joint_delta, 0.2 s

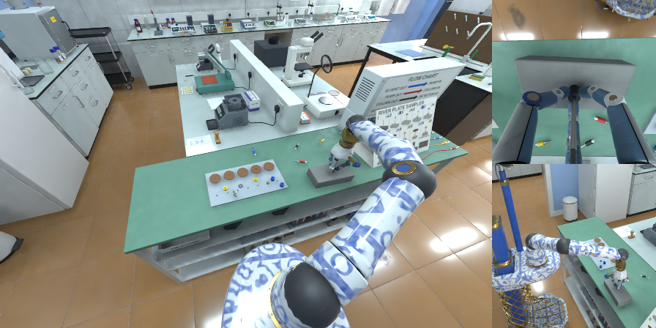R joints 62 66 59 66 -55 75 -78, 547 -339 78, 0 -1 -100, 34 94 -1, 16, tips 0 -16 146, 14 8 146, -14 7 147. Torso joints 509. Base. Camera 19 143 732, 67 -7 -74, -10 -99 0

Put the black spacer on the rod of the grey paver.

R500498501499502502499502t500498500i501501500m500501500 B500500500
